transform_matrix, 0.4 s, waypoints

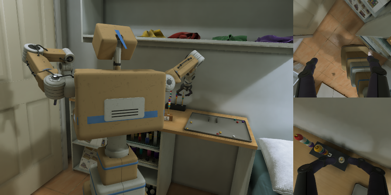R 434 -701 125, 53 -20 -82, -36 -93 -1, 26, tips 0 -22 130, 0 21 131. L 409 216 137, 0 0 -100, 0 -100 0, 126, tips 0 75 146, 0 -74 147. Base. Camera -936 276 521, 88 -41 -25, -41 -91 5
right matrix: 0.770 -0.355 0.530 0.434 -0.296 -0.935 -0.197 -0.701 0.565 -0.005 -0.825 0.125; gripper: 0.026; thumb: 0.000 -0.022 0.130; index: 0.000 0.021 0.131
left matrix: 1.000 0.000 -0.002 0.409 0.000 -1.000 0.001 0.216 -0.002 -0.001 -1.000 0.137; gripper: 0.126; thumb: 0.000 0.075 0.146; index: 0.000 -0.074 0.147
base: 0.000 0.000 0.000

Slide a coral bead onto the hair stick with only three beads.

right matrix: 0.770 -0.355 0.530 0.433 -0.296 -0.935 -0.197 -0.702 0.565 -0.005 -0.825 0.149
left matrix: 1.000 0.000 -0.001 0.409 0.000 -1.000 0.000 0.216 -0.001 0.000 -1.000 0.137
